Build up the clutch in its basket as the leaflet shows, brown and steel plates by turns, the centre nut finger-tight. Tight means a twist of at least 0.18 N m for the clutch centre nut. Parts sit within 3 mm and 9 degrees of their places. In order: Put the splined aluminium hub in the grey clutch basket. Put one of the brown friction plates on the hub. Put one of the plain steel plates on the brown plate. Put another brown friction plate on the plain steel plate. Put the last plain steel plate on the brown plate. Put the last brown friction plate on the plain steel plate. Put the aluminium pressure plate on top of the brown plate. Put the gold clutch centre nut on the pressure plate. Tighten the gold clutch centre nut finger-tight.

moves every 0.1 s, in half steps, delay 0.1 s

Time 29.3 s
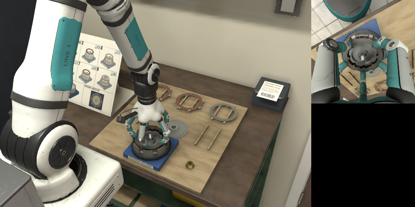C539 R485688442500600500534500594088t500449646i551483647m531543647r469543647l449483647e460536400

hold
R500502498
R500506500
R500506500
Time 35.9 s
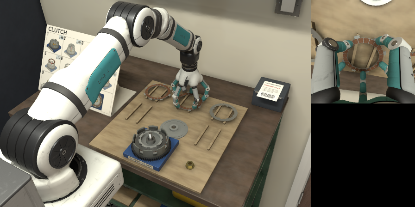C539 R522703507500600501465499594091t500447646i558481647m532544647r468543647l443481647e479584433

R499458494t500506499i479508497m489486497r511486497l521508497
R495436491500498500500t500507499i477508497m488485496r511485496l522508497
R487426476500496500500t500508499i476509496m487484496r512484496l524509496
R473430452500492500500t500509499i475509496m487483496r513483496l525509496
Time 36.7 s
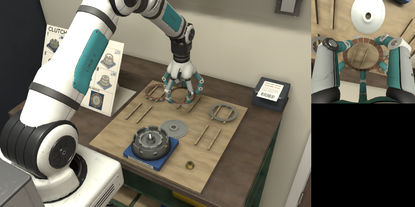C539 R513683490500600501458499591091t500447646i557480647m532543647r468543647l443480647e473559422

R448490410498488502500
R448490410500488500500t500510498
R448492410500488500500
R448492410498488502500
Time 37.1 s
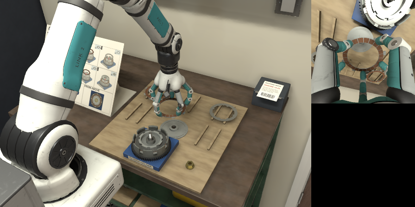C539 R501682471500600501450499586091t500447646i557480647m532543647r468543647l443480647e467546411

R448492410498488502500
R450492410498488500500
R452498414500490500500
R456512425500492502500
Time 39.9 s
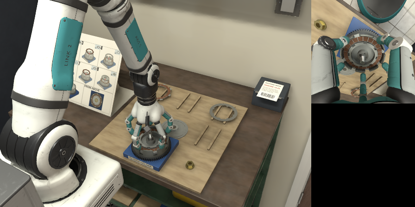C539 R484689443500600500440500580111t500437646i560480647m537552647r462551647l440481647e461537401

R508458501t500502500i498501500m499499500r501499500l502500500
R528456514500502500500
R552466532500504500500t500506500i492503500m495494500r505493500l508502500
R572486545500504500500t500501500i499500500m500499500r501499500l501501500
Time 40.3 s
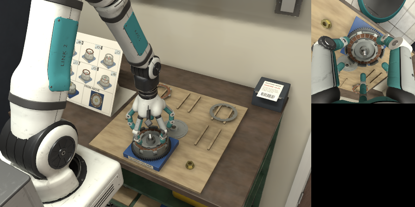C539 R487683444500600501440500580109t500438646i559481647m537551647r463551647l441481647e459534397

R582502550500506500500t500502500i497501500m498497500r502497500l503501500
R583510553500506500500t500499500i501499500m501500500r499501500l499500500
R581510552500506500500l499500500
R582510550500508498500
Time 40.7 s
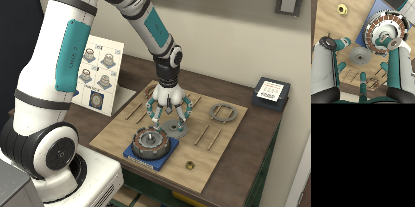C539 R504682455499600500444500583103t500440646i556482647m535548647r465548647l444482647e467540403

R582510550500508498500i501500500
R581510552502508498500
R581512552502508498500
R582510550500508500500
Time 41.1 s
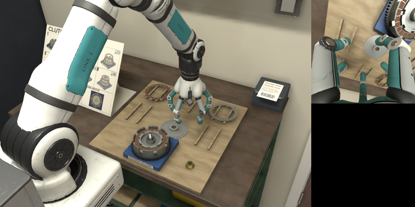C539 R521685467500600500449500586104t500440646i556481647m535548647r465548647l443482647e477550410

R582510550500508500500
R581510552502506498500
R579514552502506498500
R574522547500506498500
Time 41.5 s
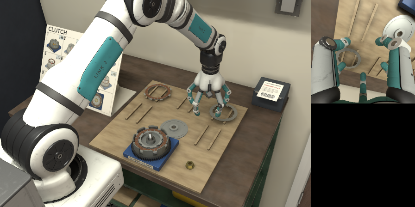C539 R540688479499600500453500588104t500440646i557482647m535548647r465548647l443482647e486564417

R567532542500506498500
R546534529502504498500
R522532513
R508520503
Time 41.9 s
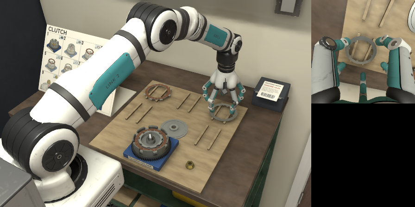C539 R554694488499600499457500590104t500440646i557482647m535548647r465548647l443482647e493583422

R500510500
R500502500
hold
hold
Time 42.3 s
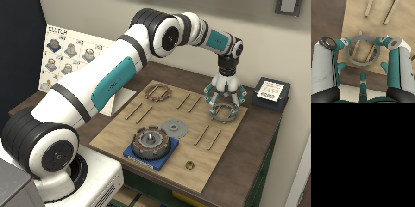C539 R555697489500600500457500590104t500440646i557482647m535548647r465548647l443482647e494586422

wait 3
R498498498
hold
hold
R499508494
R499520492
R499524492502502500500
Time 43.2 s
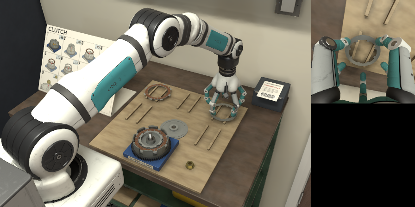C539 R555698489500600500457500590104t500440646i557482647m535548647r465548647l443482647e494586422

R499520496
R498512498500500500500
R498506500
R500502500
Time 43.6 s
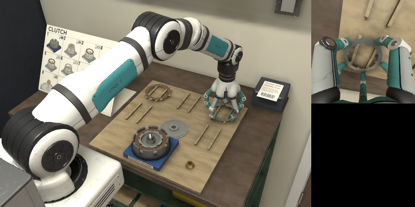C539 R554703488500600501458499591104t500440646i557482647m535548647r465548647l443482647e495588423

hold
hold
Rt500502500i498501500m499499500r501499500l502500500
Rt500505500i495502500m497496500r503496500l505501500
Rt500509500i499500500m495493500r505493500l508503500
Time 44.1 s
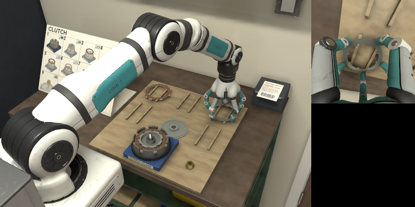C539 R555703488500600501457499590103t500440646i557481647m535548647r465548646l443482647e495589423

Rt500505500i500501500m497496500r506492500l505502500
Rt500499500m497496500r503496500l505502500
Rm497496500r500499500l505502500
Ri499500500
Rt500507500i492502500m495495499r504494499l507502499
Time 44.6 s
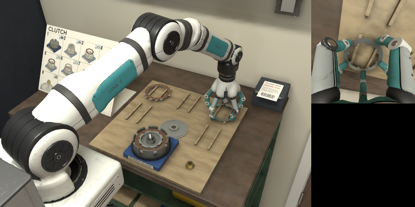C539 R555703488500600501457499590092t500444646i558481647m532543647r469543647l449484647e495589423

Rt500513498i485505498m491488497r509488497l514505497
R499502496t500516497i479507497m487483495r513483495l520507495
Rm487484496l519507496
Rr511484496
hold
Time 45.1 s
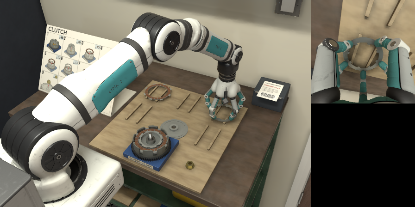C539 R555703488500600501457499591088t500448646i553483646m532542647r470541646l451483646e495589423

hold
R498488498
R498470498
R495446495
R487430490500502500500
R467426477500506500500
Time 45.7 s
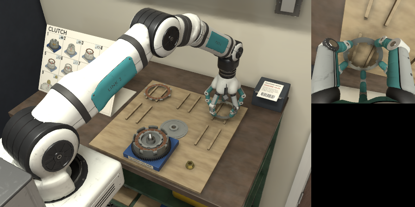C539 R554697488500600501458499591088t500448646i553483646m532542647r470541646l451483646e494584422

R445436462500508500500
R428458451500510500500
R419478446500512502500
R415488445498512502500
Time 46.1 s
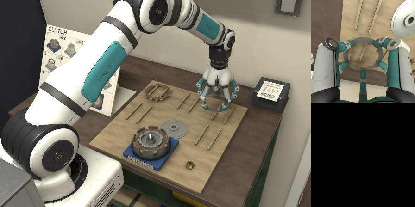C539 R546685482501600501462499592088t500448646i553483646m532542647r470541646l451483646e487565416

R415490445498512502500
R415492443500514500500
R417492444500514500500
R415490443498514502500
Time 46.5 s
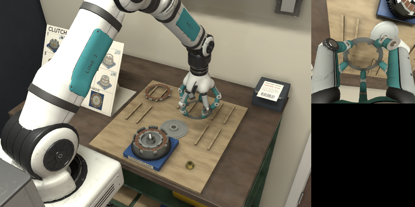C539 R525683469501600501472499596088t500448646i553483646m532542647r470541646l451483646e477551410

R417490444498514502500
R417492444500514502500
R415492443500512502500
R415490443500512502500
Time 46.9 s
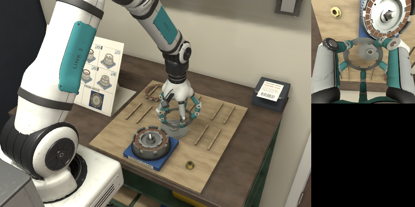C539 R509681458501600500481500598088t500448646i553483646m532542647r470541646l451483646e468541403

R419492446500510500500
R426508451500508500500
R440524457498508502500
R465534475
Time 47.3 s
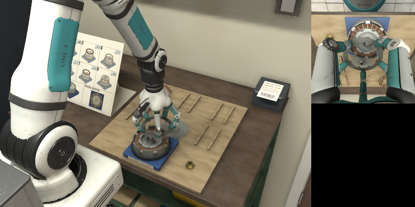C539 R489681445501600501490499600088t500448646i553483646m532542647r470541646l451483646e459534397

R487536490500502502500
R499524496
hold
R501498496
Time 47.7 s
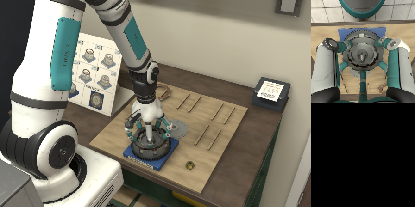C539 R484688442500600500493500600088t500448646i553483646m532542647r470541646l451483646e460536400

hold
hold
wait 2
R502498498
hold
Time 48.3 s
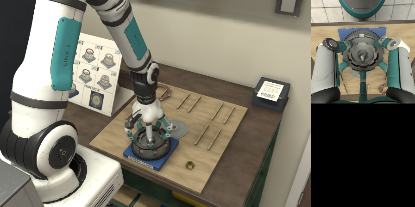C539 R484688442500600500493500600088t500448646i553483646m532542647r470541646l451483646e460536400

hold
hold
R502502498500502500500
R504506501500504500500
R504506501
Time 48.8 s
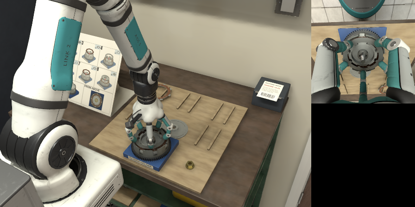C539 R485688442500600500493500600088t500448646i553483646m532542647r470541646l451483646e460536400

R502506498
R500502498
hold
hold
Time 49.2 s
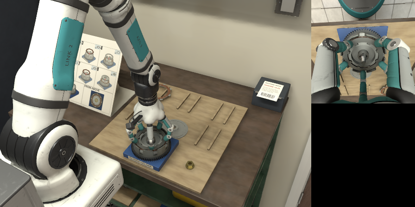C539 R485690443500600500495500600088t500448646i553483646m532542647r470541646l451483646e461537402

hold
Rt500511498i485505498m488486496r510486496l517506496
Rt500506499i491503499m493492498r505493498l509504498
Rt500499500i497501500m499500500r499501500l500501500
Rt500497500i500500501m501503500r497504500l497500500
Rt500496500r497504500l496499500
Rl496499500
Rm501502500
